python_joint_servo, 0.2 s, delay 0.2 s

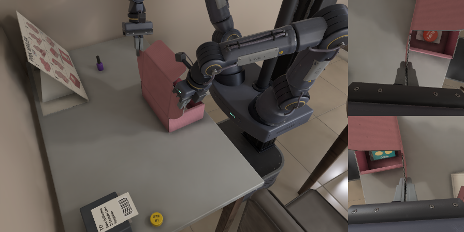R joints 7 14 7 87 -3 70 -88, 483 -234 194, 15 31 -94, 99 -8 14, 2. L joints -20 16 -3 94 -5 60 -64, 470 103 190, 19 -30 -94, -98 -17 -14, 2. Torso joints 364. Base. Camera 784 627 800, -32 -59 -74, -88 47 1
right.servo_j([0.118, 0.240, 0.115, 1.524, -0.060, 1.222, -1.533])
right.gripper.move(0.002)
left.servo_j([-0.342, 0.272, -0.050, 1.649, -0.093, 1.054, -1.118])
left.gripper.move(0.002)
torso.move(0.364)
base.move(0.000, 0.000, 0.000)

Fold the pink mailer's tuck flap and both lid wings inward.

right.servo_j([0.065, 0.098, 0.080, 1.734, -0.083, 1.021, -1.091])
right.gripper.move(0.000)
left.servo_j([-0.479, 0.169, -0.102, 1.825, -0.221, 0.900, -0.542])
left.gripper.move(0.000)
